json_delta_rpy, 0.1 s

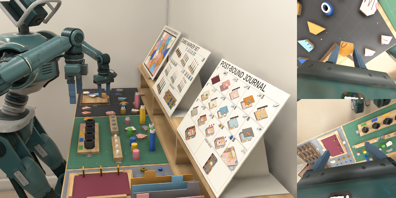R 311 -332 290, 1 0 -100, 0 100 0, 110. L 326 350 75, -1 -1 -100, -79 -61 1, 41. Base. Camera 550 -1457 652, 2 95 -31, 100 -1 2

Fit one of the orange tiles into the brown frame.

{"left": {"position": {"x": -6.1, "y": 5.9, "z": -1.5}, "rotation": {"roll": 0.2, "pitch": 0.0, "yaw": 4.3}, "grip": 0.32}}
